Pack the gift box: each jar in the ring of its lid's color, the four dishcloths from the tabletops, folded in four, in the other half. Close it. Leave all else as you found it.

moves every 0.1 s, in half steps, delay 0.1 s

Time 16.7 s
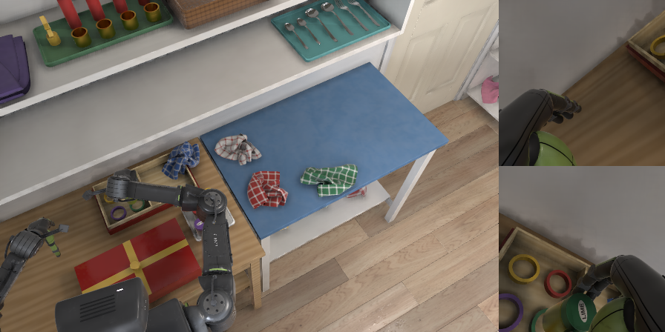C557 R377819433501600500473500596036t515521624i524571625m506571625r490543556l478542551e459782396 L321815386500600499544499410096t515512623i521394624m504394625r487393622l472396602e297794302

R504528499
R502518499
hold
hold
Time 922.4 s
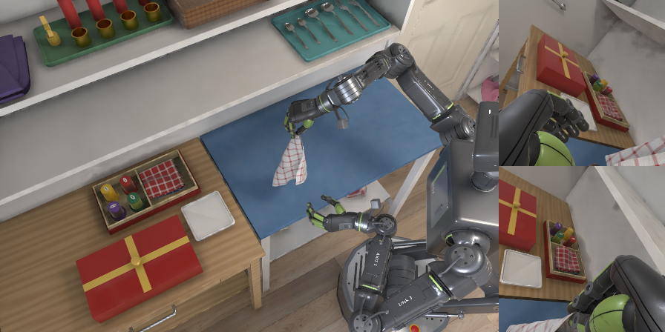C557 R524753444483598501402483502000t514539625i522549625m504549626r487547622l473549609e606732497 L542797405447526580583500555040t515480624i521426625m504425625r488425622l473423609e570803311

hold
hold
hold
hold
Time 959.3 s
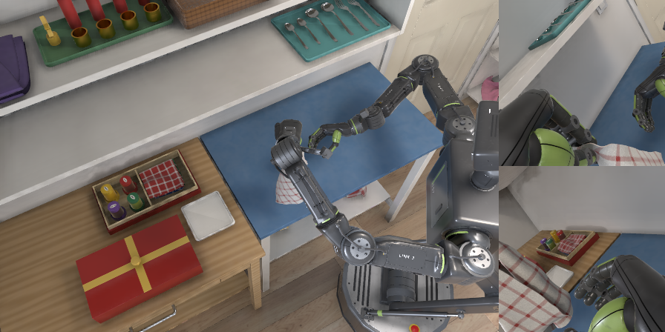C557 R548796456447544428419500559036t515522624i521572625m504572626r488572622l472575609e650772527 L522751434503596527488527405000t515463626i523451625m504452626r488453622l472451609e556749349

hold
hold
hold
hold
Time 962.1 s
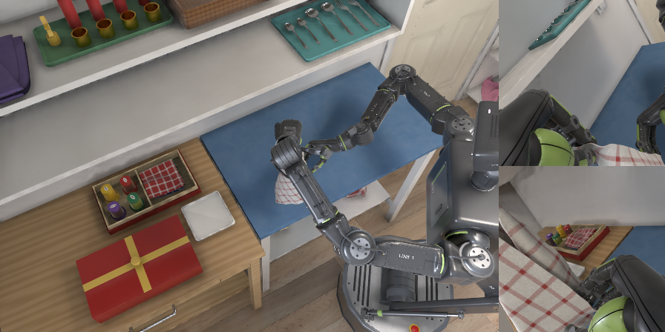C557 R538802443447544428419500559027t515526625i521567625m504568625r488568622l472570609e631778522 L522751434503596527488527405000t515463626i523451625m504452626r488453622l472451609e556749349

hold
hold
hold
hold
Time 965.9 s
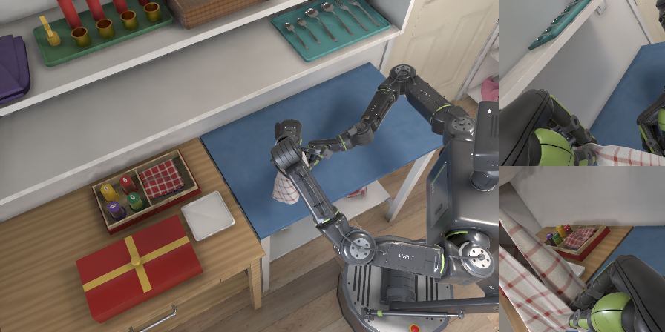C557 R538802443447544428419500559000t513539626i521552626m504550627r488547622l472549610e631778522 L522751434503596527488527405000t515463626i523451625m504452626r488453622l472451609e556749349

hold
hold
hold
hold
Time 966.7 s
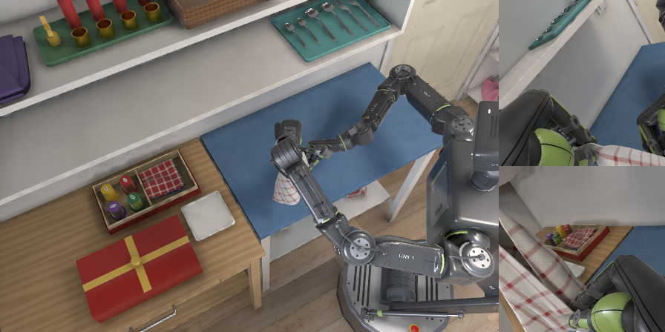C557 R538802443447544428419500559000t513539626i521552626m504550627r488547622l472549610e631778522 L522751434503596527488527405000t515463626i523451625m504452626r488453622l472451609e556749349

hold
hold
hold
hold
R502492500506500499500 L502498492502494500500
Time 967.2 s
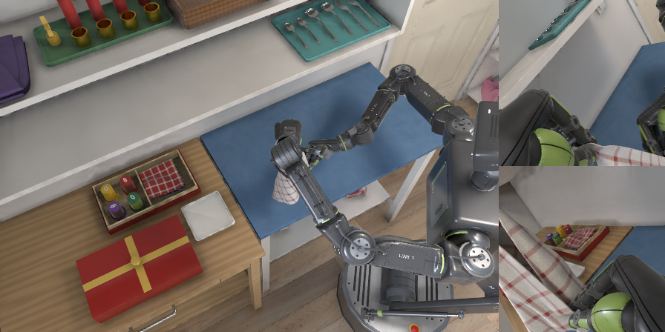C557 R538802443447544428419500559000t513539626i521552626m504550627r488547622l472549610e631778522 L522751434503596527488527405000t515463626i523451625m504452626r488453622l472451609e556749349

R503488507515500497500e496472501 L502498490502486500500e499502469
R504486511522498495500 L503500486502482500500
R503484513526498496500 L504498484502480500500
R501482513528498496500 L503500486502478499500
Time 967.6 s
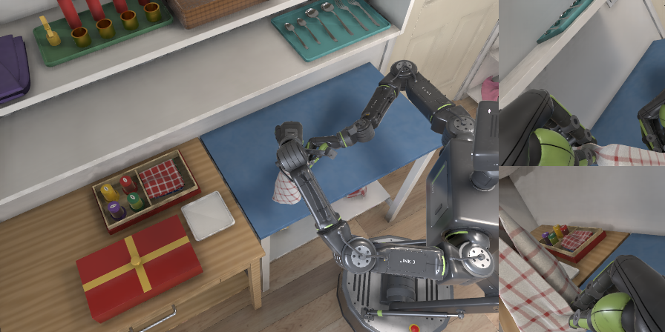C557 R538800446449553433419495558000t513539626i521552626m504550627r488547622l472549610e630774522 L522752432500596528498528404000t515463626i523451625m504452626r488453622l472451609e556749344

R501482513528500494500 L503500486502478500500
R501482513528500494500 L503500486502476500500
R501484513526498496500 L503500486502476500500
R501484513526498496500 L503502486502478500500
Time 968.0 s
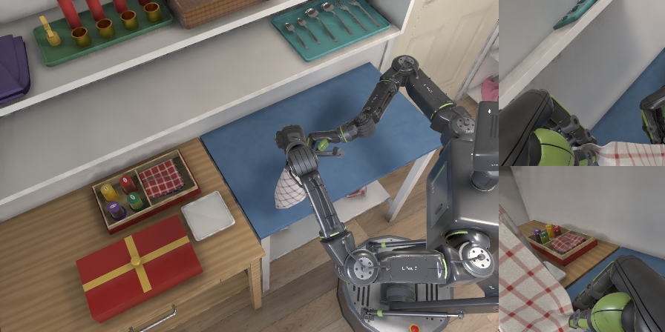C557 R538797449451566443418487556000t513539626i521552626m504550626r488547622l472549610e629768522 L522752430496596529512529405000t515463626i523451625m504452626r488453622l472451609e556750336

R501482513526500496500 L503502486502478500500
R499482512528500496500 L504502484502478500500
R497482512528498496500e487472493 L504504484502478500500
R498482510526496494500e489466493 L504506484502478500500
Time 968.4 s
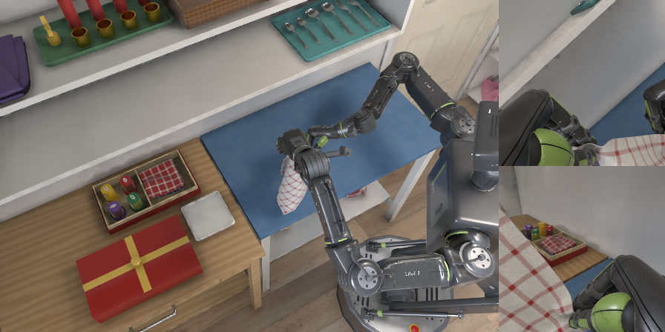C557 R538794453454579459417478551000t513539626i521552626m504550626r488547622l472549610e627763521 L522753427490595529530531410000t515463626i523451625m504452626r488453622l472451609e557750330

R498482510526496494500 L506506485502478500500
R498482510526496496500 L506506485502476500500e507490477
R497482512526496496500 L507508487501476502500e509484478
R495480511526494496500 L508510485501476502500
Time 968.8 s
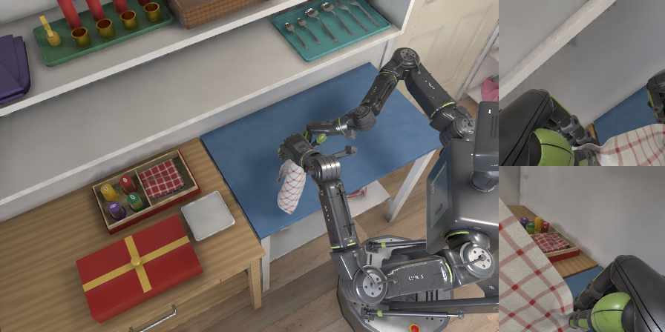C557 R537791456458587473415473544000t513539626i521552626m504550626r488547622l472549610e625757520 L522755424485595528545532417000t515463626i523451625m504452626r488453622l472451609e558748324

R496482509526494496500 L508510485502476500500
R494482509526494494500 L506512485500476500500
R492482506526494494500 L506512485500476500500
R492482506526496496500 L508510485502476500500
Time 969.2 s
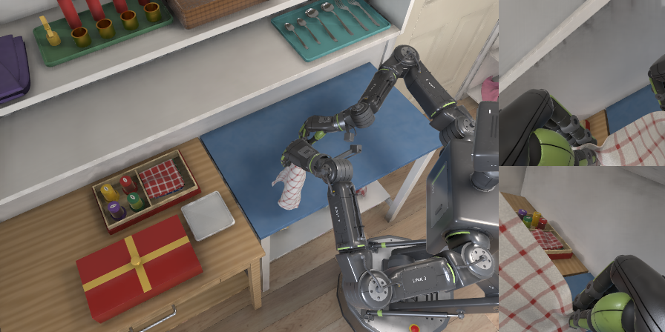C557 R536788460463592489411469535000t513539626i521552626m504550626r488547622l472549610e623752518 L523758421479594526559533426000t515463626i523451625m504452626r488453622l472451609e560746320

R492482506526496496500 L509512486501478502500
R490484506526494496500 L509514488500476502500
R489484504523492497500 L509512488500476500500
R487486505514486501500 L511514488502476500500
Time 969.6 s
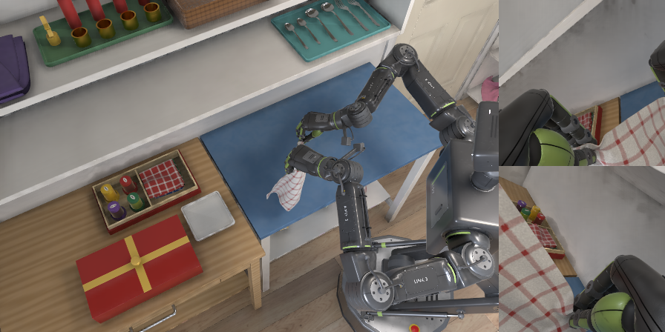C557 R533785462466594505409466525000t513539626i521552626m504550626r488547622l472549610e619748515 L524761419474594522571534438000t515463626i523451625m504452626r488453622l472451609e561745319

R484486507505482503500 L513516489501474502500
R484486507501480504500e516502510 L513516489500474502500
R483486504499478504500e515500508 L514516491500474502500
R481486502499478504500 L513516489500472502500
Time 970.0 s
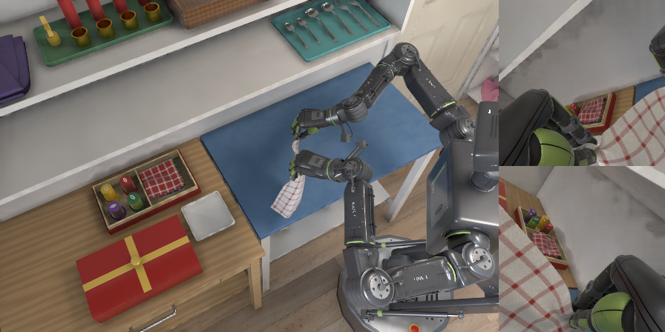C557 R529782463464593504407464511000t513539626i521552626m504550626r488547622l472549610e621747516 L526765416469594518581535453000t515463626i523451625m504452626r488453622l472451609e560744320

R478488499499478504500 L513516489501472502500
R476488498501478504500 L512516491501474502500e499486522
R476490498501478504500 L512516491500474502500e498488526
R478490497499478506500 L512514491500474502500e497490530
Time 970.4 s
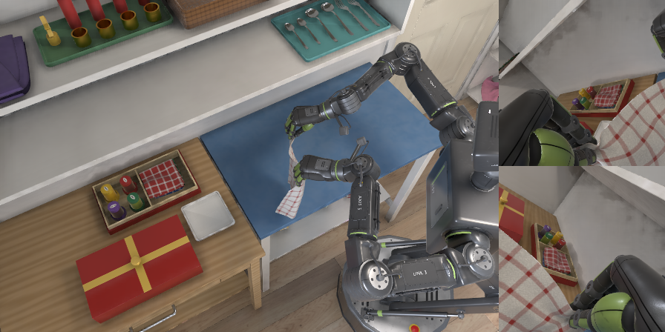C557 R524780463461592498408461495000t513539626i521552626m504550626r488547622l472549610e622748517 L529769414465593512588537471000t515463626i523451625m504452626r488453622l472451609e560742324

R477492495499476506500 L512514493500474500500
R473490494499476506500 L512514493500476500500
R469492491498476508500 L512516491500476500500
R466492488498474508500 L512514491500476500500
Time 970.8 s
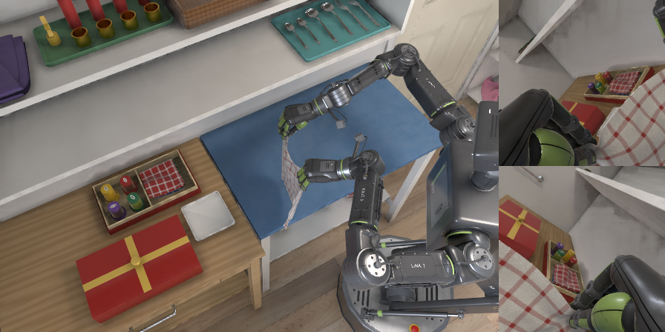C557 R518779462459591490412458480000t513539626i521552626m504550626r488547622l472549610e621749517 L531772412463593505592538488000t515463626i523451625m504452626r488453622l472451609e559741331

R466492488496474507500 L510512492500476500500e503484531
R468492488496476507500 L508512492498478500500e508472528
R472492489498478508500 L510510492498478500500e510468527
R478492491498484508500 L510506494500484500500e509476523
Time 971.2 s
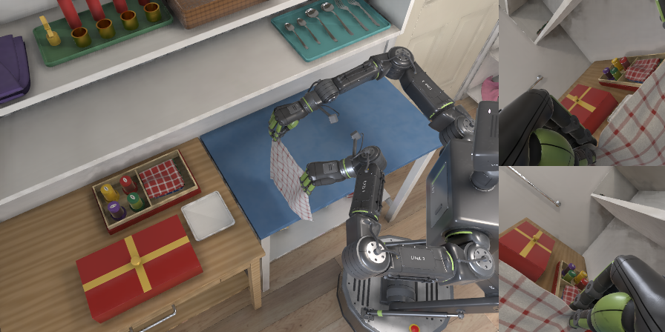C557 R511778460457588481418453467000t513539626i521552626m504550626r488547622l472549610e617751515 L532775411462593499593538502000t515463626i523451625m504452626r488453622l472451609e560738337

R485494492499488506500 L505504495500488500500e507482514
R493496494
hold
hold
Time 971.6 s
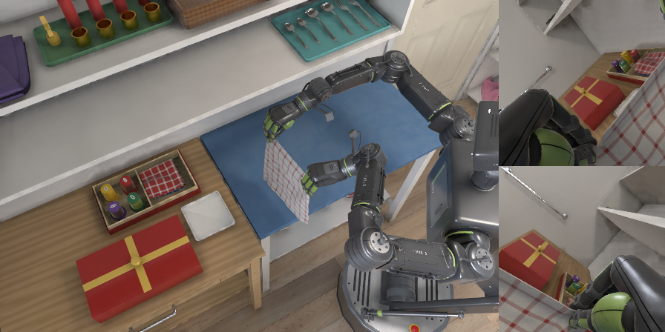C557 R507777459456587476423450460000t513539626i521552626m504550626r488547622l472549610e614754513 L533776410463593496592538511000t515463626i523451625m504452626r488453622l472451609e561734340

hold
hold
hold
hold
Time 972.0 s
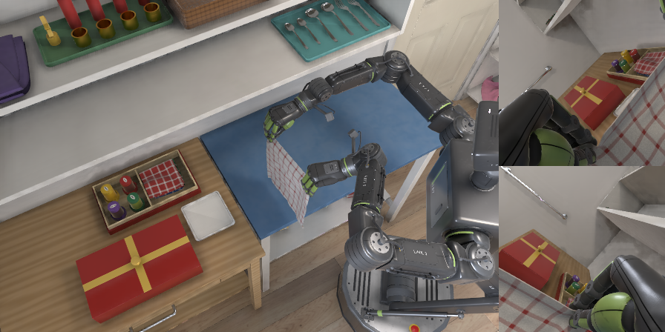C557 R507777459456587477423450460000t513539626i521552626m504550626r488547622l472549610e614754513 L533776410463593495592538511000t515463626i523451625m504452626r488453622l472451609e561734340

hold
hold
hold
hold
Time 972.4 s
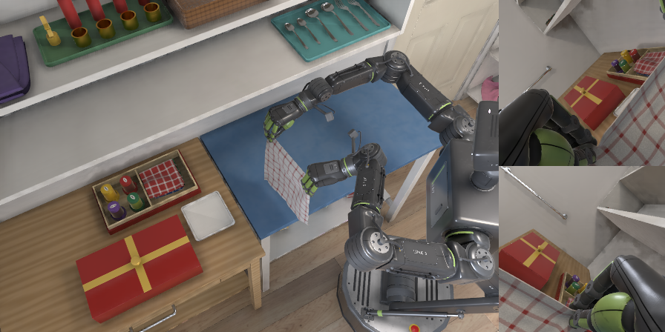C557 R507777459456587477423450460000t513539626i521552626m504550626r488547622l472549610e614754513 L533777410463593495592538511000t515463626i523451625m504452626r488453622l472451609e561734340

hold
hold
hold
hold
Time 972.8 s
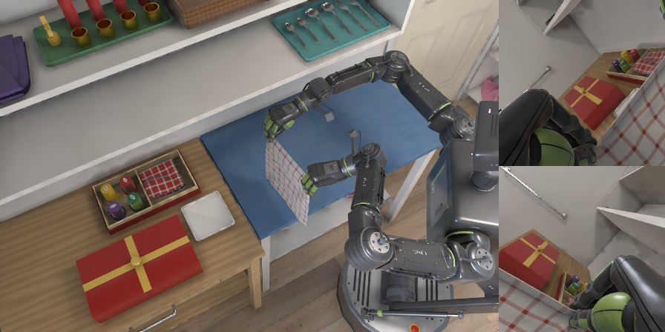C557 R507777459456587477423450460000t513539626i521552626m504550626r488547622l472549610e614754513 L533777410463593495592538510000t515463626i523451625m504452626r488453622l472451609e561734340

hold
hold
hold
hold
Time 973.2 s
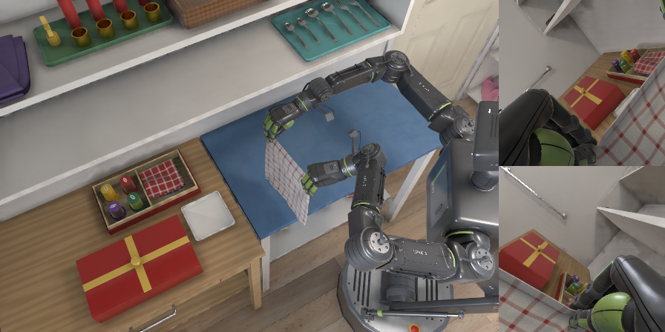C557 R507777459456587477423450460000t513539626i521552626m504550626r488547622l472549610e614754513 L533777410463593495592538511000t515463626i523451625m504452626r488453622l472451609e561734340

hold
hold
hold
R490508498 L490506500e504492501
R480520499 L479518501e505488503
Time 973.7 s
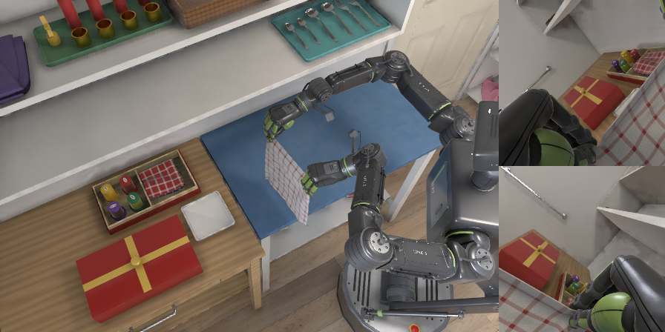C557 R507777459456587477423450460000t513539626i521552626m504550626r488547622l472549610e614754513 L533777410463593495592538511000t515463626i523451625m504452626r488453622l472451609e561734340

R477532495 L474528498
R479536493 L477536495
R497540497502500499500 L497540497501500496500
R518536504503500495500 L517540506501500494500
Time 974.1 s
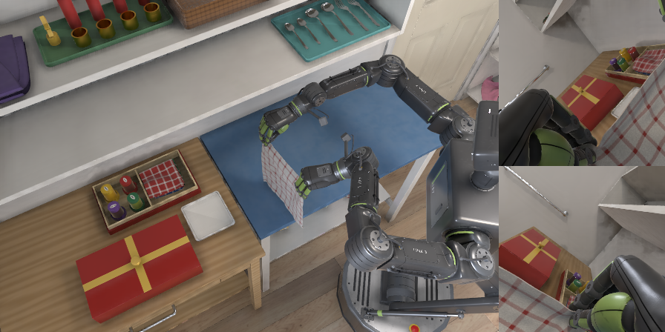C557 R503784459456587477423450460000t513539626i521552626m504550626r488547622l472549610e610757511 L528783411463593495592537510000t515463626i523451625m504452626r488453622l472451609e561734340

R530534513504500493500e518504512 L532536514501500494500e495514521
R533532516504500493500e519502515 L536534514501500494500e497512524
R535532516504500493500e521504515 L535532516501500494500e496514526
R533532516504500493500 L533532516501500494500e496516528
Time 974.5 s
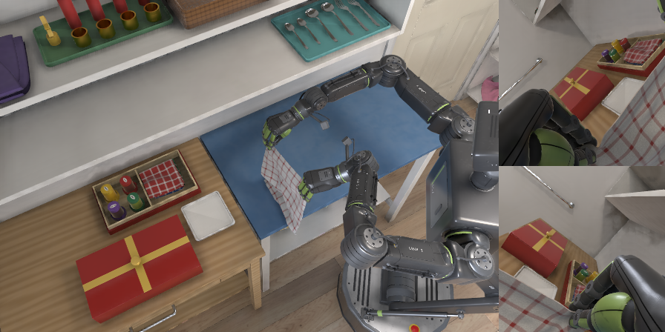C557 R507792461460589479421455459000t513539626i521552626m504550626r488547622l472549610e614758514 L533791413467594496594533511000t515463626i523451625m504452626r488453622l472451609e560738344

R534532514504500493500 L534534514501500494500
R534532514506500493500 L534534514501500494500
R536530514506498491500 L536532514501500494500
R535530516504500491500 L536530514499500494500
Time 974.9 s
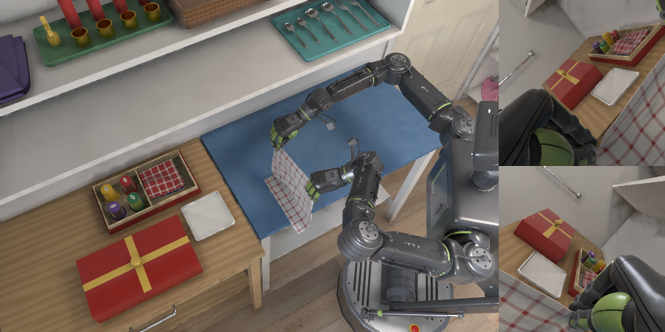C557 R514799465464592482419460457000t513539626i521552626m504550626r488547622l472549610e619760517 L540799417471596497595529511000t515463626i523451625m504452626r488453622l472451609e559742350

R535530516504500491500 L537532517500500492500
R535530516507500489500 L537532517502500492500
R535528516507500489500 L536530514502500492500
R536528514507500489500 L536530514502500492500
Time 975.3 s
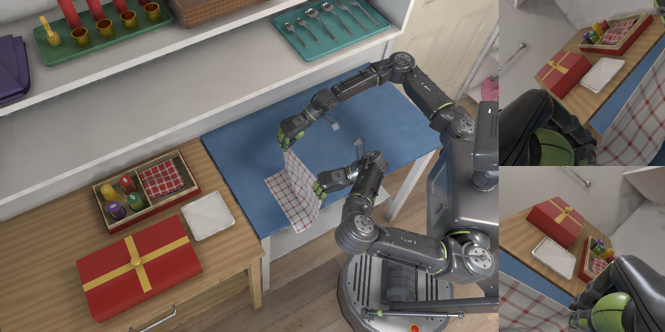C557 R522806469471595485416467456000t513539626i521552626m504550626r488547622l472549610e623761520 L548806421476597497596524511000t515463626i523451625m504452626r488453622l472451609e558746357

R535530516507500489500 L535530516500500492500e503516530
R535530516507500489500 L537530517500500492500
R535528518505500489500 L537530517502500490500
R535528516505500487500 L537528517502500490500e499540522
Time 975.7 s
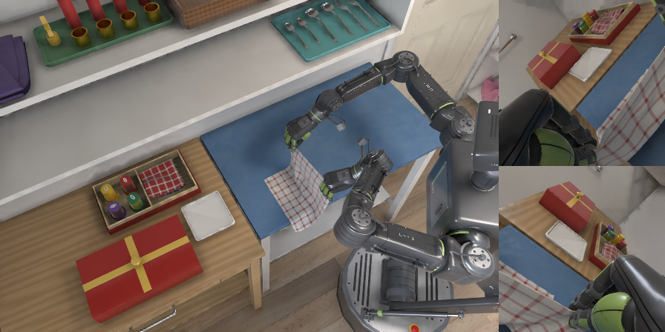C557 R530813473479597489414476455000t513540626i521552626m504550626r488547622l472549610e628762522 L555813426482598498598518512000t515463626i523451625m504452626r488453622l472451609e559750363

R535528516507500487500 L537528517502500492500e499550522
R533526516507498489500 L535528516502500492500e501560523
R533524516507498489500 L536526514500500492500e500560516
R532522514507500489500e510496502 L532522514500500492500
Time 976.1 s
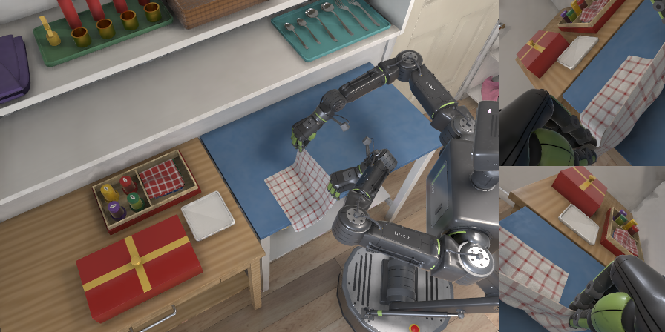C557 R537820477487599493413486454000t513540626i521552626m504550626r488547622l472549610e632763523 L563820430488599499599512512000t515463626i523451625m504452626r488453622l472451609e559761368

R524518510506500493500 L526520510501500494500
R517508508503500495500 L519512506
R510504502 L510504500500502498500
hold
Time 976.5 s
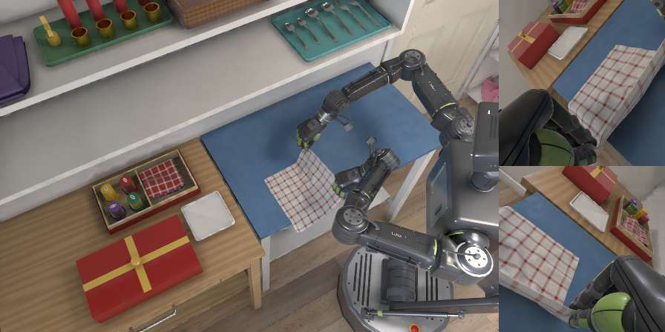C557 R543824480493600496412492453000t513540626i521552626m504550626r488547622l472549610e634763524 L568824433492600499599508512000t515463626i523451625m504452626r488453622l472451609e560767371

hold
hold
R500496498 L502498499
hold
R499496496 L499498496
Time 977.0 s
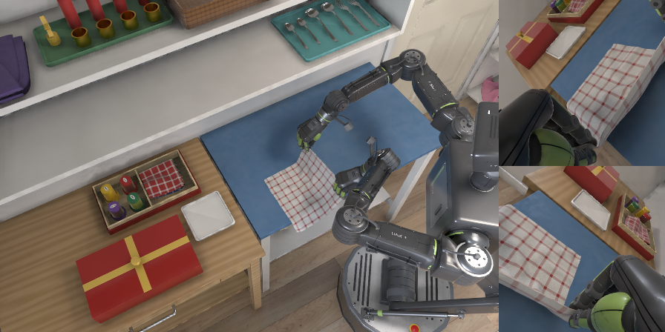C557 R543825481494600497412493453000t513540626i521552626m504550626r488547622l472549610e634763524 L569825433493600499599507511000t515463626i523451625m504452626r488453622l472451609e560767371

R490494489 L486496489500498500500
R481492483500498498500 L476492480500496498500
R476490480502496499500 L469490476500496498500
R474490478502496499500 L467490476500496498500e492474473
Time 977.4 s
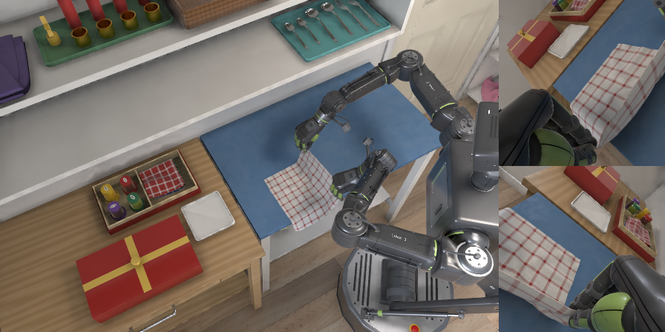C557 R540824478495600497412494452000t513540626i521552626m504550626r488547622l472549610e631762523 L565824431494600499599506513000t515463626i523451625m504452626r488453622l472451609e559767369

R474492478503496497500 L469492476501496496500e494464474
R472492477 L468492478501498496500e493474470
R470496477503500495500 L467496476501500494500
R467496476503500495500 L464496477501500494500
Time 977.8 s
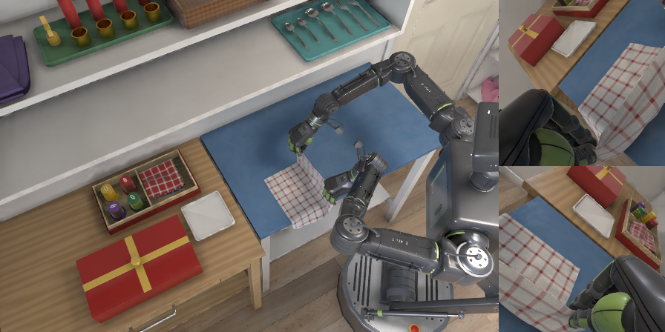C557 R535823475497600498413496450000t513540626i521552626m504550626r488547622l472549610e624761520 L559823427496600499599504515000t515463626i523451625m504452626r488453622l472451609e557762362

R467504476504500493500 L466504478502500492500
R466508478504500493500 L468510478502500492500
R468512478506500493500 L468514478502500492500
R470514479505500495500 L470516481502500492500
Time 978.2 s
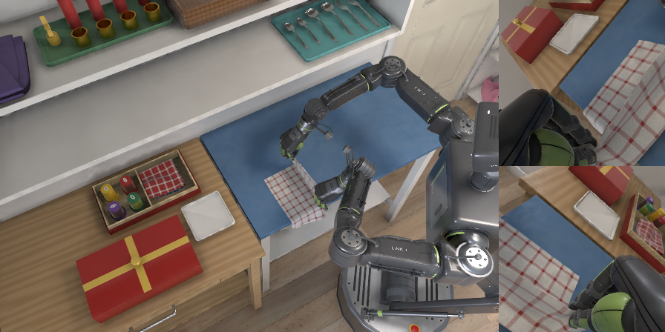C557 R527824470503600501413503450000t513540626i521552626m504550626r488547622l472549610e614761514 L551824422503600501599497515000t515463626i523451625m504452626r488453622l472451609e555763354

R472518479506500493500 L470516481502500492500
R472520479504500493500 L472518481502500492500
R472520481503500495500 L473522482502500492500
R473522482505500495500 L473524482502500492500
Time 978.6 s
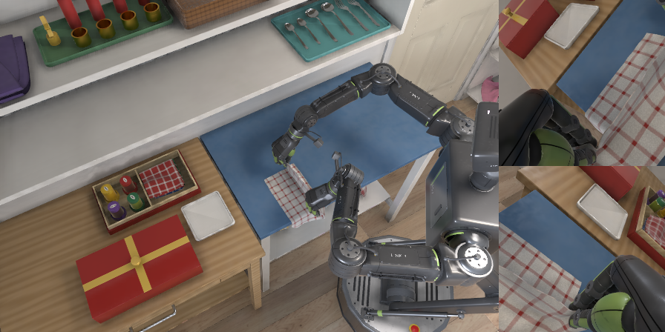C557 R520829466508600504414509451000t513540626i521552626m504550626r488547622l472549610e605762507 L544829418509600502598491515000t515463626i523451625m504452626r488453622l472451609e554765347

R475526482506500493500 L475524484501500494500
R477526482503500495500 L477526484501500494500
R479528485503500495500e466514461 L479528485502500492500
R479528485503500495500 L479528485502500492500
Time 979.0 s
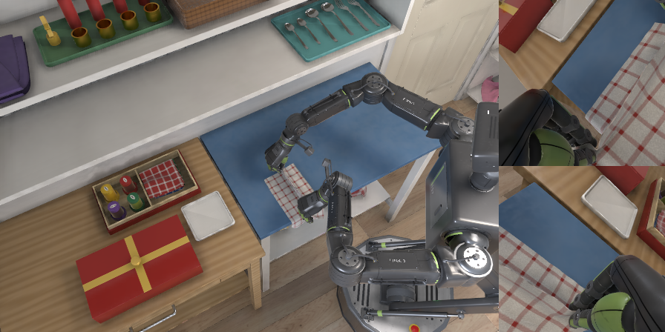C557 R515835463513599507414515451000t513540626i521552626m504550626r488547622l472549610e598766500 L539835415515599502598485515000t515463626i523451625m504452626r488453622l472451609e554769342

R481528485503500495500 L480530487501500494500
R483528486503500495500 L482528488501500494500
R486522489503500497500 L486522491
R492516492502500499500 L492516492500500498500
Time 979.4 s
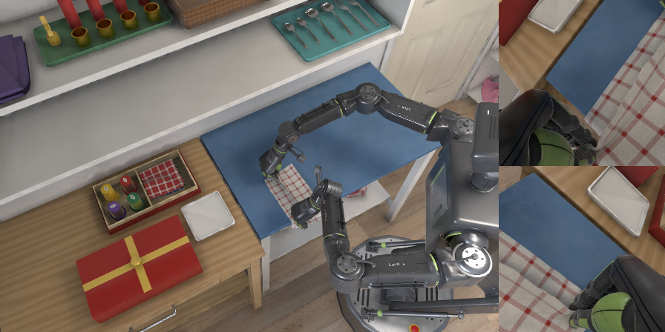C557 R511841460518598509415520451000t513540626i521552626m504550626r488547622l472549610e592769492 L535841412520598503597480515000t515463626i523451625m504452626r488453622l472451609e554773339

L497508495
hold
hold
R502498499
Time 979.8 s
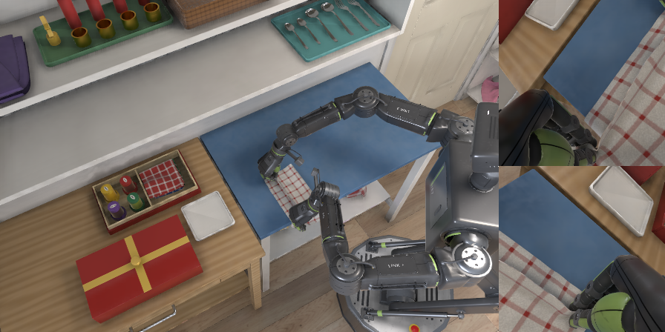C557 R510843459518598510415521451000t513540626i521552626m504550626r488547622l472549610e590771489 L534843412520598503597479515000t515463626i523451625m504452626r488453622l472451609e554774339

hold
L502498500
hold
L502498500
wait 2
R499492498 L499492498
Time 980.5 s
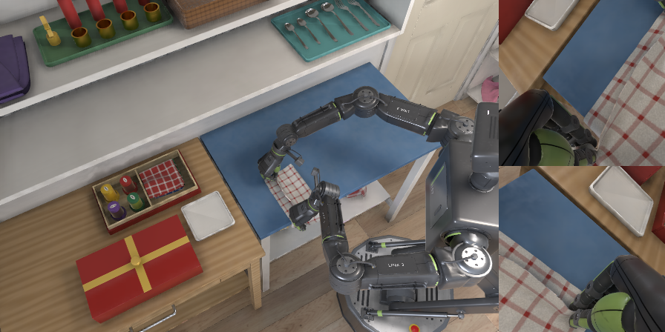C557 R510843459518598510415520451000t513540626i521552626m504550626r488547622l472549610e590771489 L534843412520598503597480515000t515463626i523451625m504452626r488453622l472451609e554774339

R497488495 L495488495
R494488492 L493488494
R492492492 L492492492
R492496492 L492496492
